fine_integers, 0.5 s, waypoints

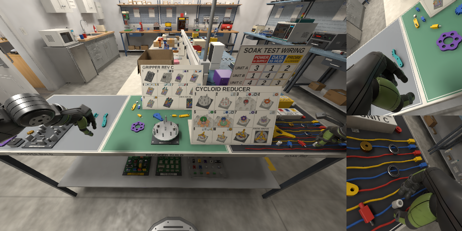R 458 -744 911, -2 -1 -100, 63 -78 -1, 28, tips 15 25 124, 23 68 125, 6 68 125, -10 41 66, -22 39 60. L 434 344 1031, 1 0 -100, -99 -13 -1, 12, tips 15 -28 125, 15 -66 126, 6 -44 74, -10 -40 66, -21 -39 60. Base. Head 0 41. Camera 106 -1 1402, 75 0 -66, 0 -100 0
45752,-74360,91108,-29591,-10527,271,2777,1502,2544,12447,2339,6831,12530,647,6811,12521,-958,4051,6567,-2167,3900,5952,43382,34417,103132,-23625,20630,-94,1154,1517,-2817,12458,1498,-6563,12585,611,-4380,7389,-976,-4022,6584,-2146,-3889,5950,0,0,0,10,7213

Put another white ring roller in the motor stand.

45952,-74559,89508,-29618,-10540,242,2754,1518,2573,12449,2337,6836,12529,645,6816,12518,-966,4059,6522,-2132,3907,5887,43286,34415,103115,-23623,20632,-94,1129,1506,-2793,12457,1481,-6537,12578,592,-4417,7336,-981,-4017,6592,-2125,-3906,5932,25,-17,0,28,7201
